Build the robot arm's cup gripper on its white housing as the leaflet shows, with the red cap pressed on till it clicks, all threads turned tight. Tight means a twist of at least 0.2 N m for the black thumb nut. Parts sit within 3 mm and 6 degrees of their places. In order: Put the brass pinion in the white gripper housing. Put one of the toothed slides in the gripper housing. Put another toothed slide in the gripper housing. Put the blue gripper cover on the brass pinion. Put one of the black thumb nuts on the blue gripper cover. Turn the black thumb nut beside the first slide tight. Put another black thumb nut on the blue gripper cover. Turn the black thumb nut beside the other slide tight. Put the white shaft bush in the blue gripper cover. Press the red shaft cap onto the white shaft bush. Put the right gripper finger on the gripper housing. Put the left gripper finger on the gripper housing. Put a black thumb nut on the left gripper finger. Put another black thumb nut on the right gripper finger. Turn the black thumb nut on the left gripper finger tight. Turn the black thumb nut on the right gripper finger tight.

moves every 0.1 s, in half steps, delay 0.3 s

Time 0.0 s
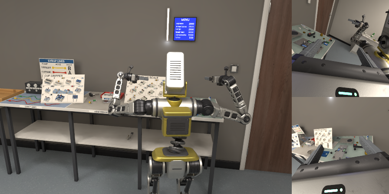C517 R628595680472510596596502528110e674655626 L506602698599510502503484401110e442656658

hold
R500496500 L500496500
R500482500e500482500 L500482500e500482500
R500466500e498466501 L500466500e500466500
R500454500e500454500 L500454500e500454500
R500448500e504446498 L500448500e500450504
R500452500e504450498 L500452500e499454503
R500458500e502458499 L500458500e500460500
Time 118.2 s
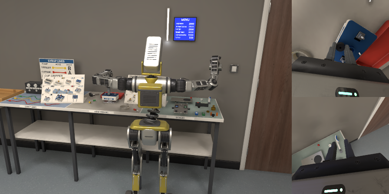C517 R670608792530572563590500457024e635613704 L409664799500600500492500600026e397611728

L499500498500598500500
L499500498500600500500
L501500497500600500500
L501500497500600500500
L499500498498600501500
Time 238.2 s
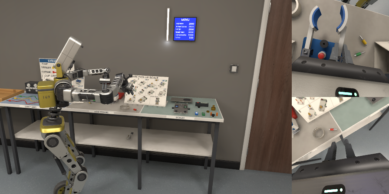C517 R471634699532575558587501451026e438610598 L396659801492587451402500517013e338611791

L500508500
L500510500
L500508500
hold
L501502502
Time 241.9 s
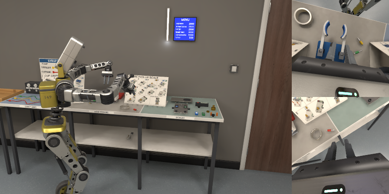C517 R476634695535575557585500448026e440610596 L405639800490586451402500521026e349602791

R502502499 B555497437
L503500501 B560496432
L504500498 B564496427
R501500497 B568495424
B570495422
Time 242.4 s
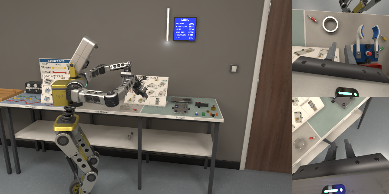C517 R504634674545575549574500432026e450610583 L454639790481586454408500539026e398602792

B570495421
B570495420
B569494421
B568495424
B564496427
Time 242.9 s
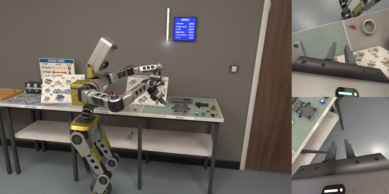C517 R537634632557575534551501414026e459610561 L522639758468586461423500564026e469602776

B560496432
B555496437
B550497444
B543498451
R499500503 B536499459
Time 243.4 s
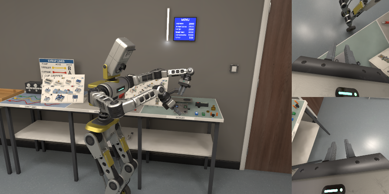C517 R556634584564575517525501403026e461610538 L577640709458586472444500583026e530602741

R499498503 L497498504 B528500468
B520500477
R500498504 B512500487
R500498504 L497500504
B504500505
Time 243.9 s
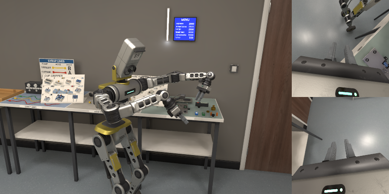C517 R561634553566575506508501400026e459610524 L603639672454586480459500591026e563602712

B508500514
B515500522
R504504498 L503502501 B520501530
B525501538
B530501546
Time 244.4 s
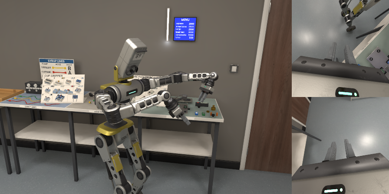C517 R564634550566575505508500400026e463610521 L606639669454587479459500591026e567602709

R503500501 B535501553
L502500499 B539502559
L501500502 B542503565
B544503570
R501500502 B547503574
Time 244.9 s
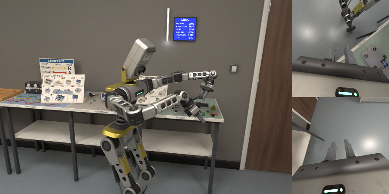C517 R589634560565575515523501403026e493610516 L613639685458587473446500584026e567602718

B550504578
R501500502 B552504580
L501502502 B552504582
B553504583
L498500501 B553504583
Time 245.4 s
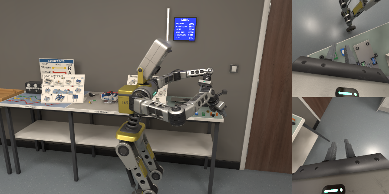C517 R628634587558575532548501412026e547610519 L617639713467587463426500567026e565602733

B552504582
B551504580
B550504577
B547503574
B544503570
